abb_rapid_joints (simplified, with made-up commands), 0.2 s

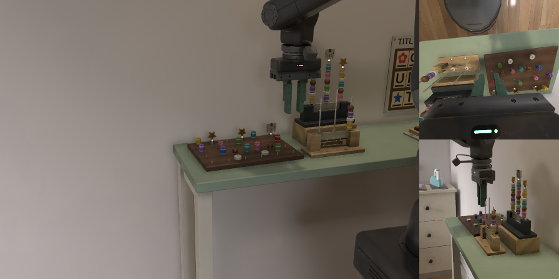R joints -30 22 94 0 65 27, 454 151 963, 0 -1 -100, -6 100 -1, 21. Torso joints 387. Camera -578 574 1262, 93 -19 -33, -21 -98 -1
MoveAbsJ [-30.0,21.7,93.6,-0.3,65.0,26.6], v10, fine, tool0;
g_MoveTo 21.0;
Set_torso [387.1];

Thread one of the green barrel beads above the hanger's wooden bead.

MoveAbsJ [-32.9,25.6,94.8,0.0,59.6,29.4], v300, fine, tool0;
